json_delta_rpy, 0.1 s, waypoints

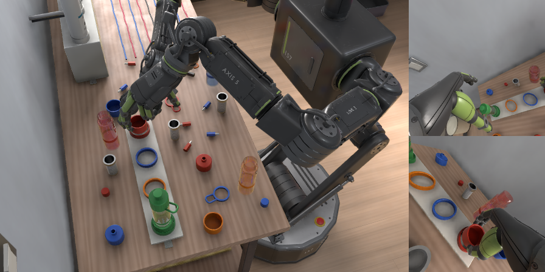R 538 -185 60, 0 0 -100, 98 18 0, 49, tips 15 15 124, 24 78 125, 6 80 125, -10 43 56, -22 42 51. L 550 59 393, 0 0 -100, -100 1 0, 96, tips 15 12 123, 24 -105 124, 6 -106 125, -10 -40 67, -21 -39 59. Base. Camera 700 644 1120, -25 -53 -81, -90 43 0

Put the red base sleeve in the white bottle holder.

{"right": {"position": {"x": -1.5, "y": -1.4, "z": -16.9}, "rotation": {"roll": -0.1, "pitch": 0.0, "yaw": 0.0}, "grip": 0.36, "thumb": {"thumb_x": 1.0, "thumb_y": 16.0, "thumb_z": -2.5}, "index": {"index_x": -1.0, "index_y": -8.0, "index_z": -1.0}, "middle": {"middle_x": 0.0, "middle_y": -8.6, "middle_z": -2.0}, "ring": {"ring_x": -0.3, "ring_y": -0.6, "ring_z": 0.1}, "little": {"little_x": 0.4, "little_y": 0.0, "little_z": 0.1}}, "left": {"position": {"x": 0.0, "y": 0.1, "z": 0.0}, "thumb": {"thumb_x": 0.0, "thumb_y": -0.3, "thumb_z": 0.1}, "index": {"index_x": -1.3, "index_y": -0.2, "index_z": -0.1}, "middle": {"middle_x": -0.5, "middle_y": 0.0, "middle_z": 0.0}, "ring": {"ring_x": -0.1, "ring_y": -0.1, "ring_z": -0.4}, "little": {"little_x": 0.3, "little_y": 0.0, "little_z": 0.0}}, "base": {"forward": -0.3, "left": -0.2, "turn_left": 0.0}}
